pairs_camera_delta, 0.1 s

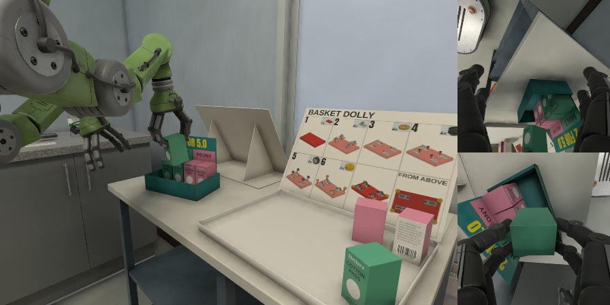R -170 -40 801, 11 92 37, -77 32 -56, 51, tips 18 -34 146, 18 34 146, -18 34 147, -18 -34 146. L -392 12 871, 37 88 30, 23 -40 89, 126, tips 19 74 147, 18 -74 146, -18 -74 146, -18 74 147. Base. Camera 320, -1 -97 -23

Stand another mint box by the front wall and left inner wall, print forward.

R: position x=-46 y=-4 z=+27 rotation rx=-0.1 ry=-12.5 rz=-5.7 grip=-15 thumb thumb_x=+0 thumb_y=+9 thumb_z=-2 index index_x=+0 index_y=-14 index_z=-3 middle middle_x=+0 middle_y=-13 middle_z=-3 ring ring_x=+0 ring_y=+12 ring_z=-3 | L: position x=+0 y=+0 z=+0 grip=-1 thumb thumb_x=-1 thumb_y=+0 thumb_z=-1 index index_x=+0 index_y=+0 index_z=+1 middle middle_x=+0 middle_y=+0 middle_z=+0 ring ring_x=+0 ring_y=+0 ring_z=+0 | base forward=+0 left=+0 turn_left=+0.0
